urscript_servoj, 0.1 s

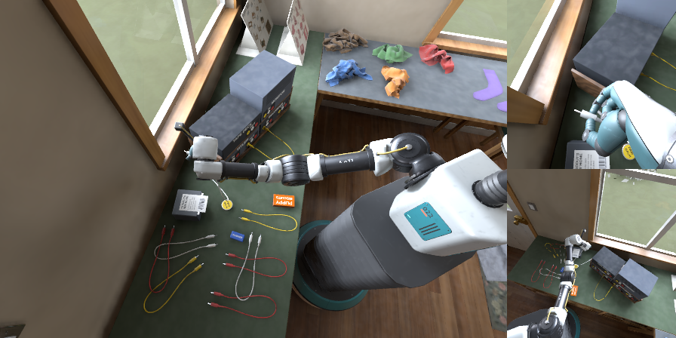R joints 59 23 51 -17 -95 128, 598 -565 274, 57 -17 -80, -67 -66 -34, 1, tips 17 35 106, 18 57 108, 7 45 64, -10 43 56, -22 42 51. Torso joints 366. Base. Camera 592 -38 1054, -22 -43 -88, -92 40 3
servoj([1.0241, 0.4101, 0.8820, -0.2970, -1.6623, 2.2402])
rq_move(252)
set_thumb([0.017, 0.035, 0.106])
set_index([0.018, 0.057, 0.108])
set_middle([0.007, 0.045, 0.064])
set_ring([-0.010, 0.043, 0.056])
set_little([-0.022, 0.042, 0.051])
set_torso([0.366])
set_base([0.000, 0.000, 0.0000])

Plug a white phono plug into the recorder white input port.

servoj([1.1042, 0.4365, 0.9257, -0.2928, -1.6866, 2.1044])
rq_move(255)
set_thumb([0.018, 0.038, 0.104])
set_index([0.020, 0.052, 0.105])
set_little([-0.021, 0.041, 0.051])
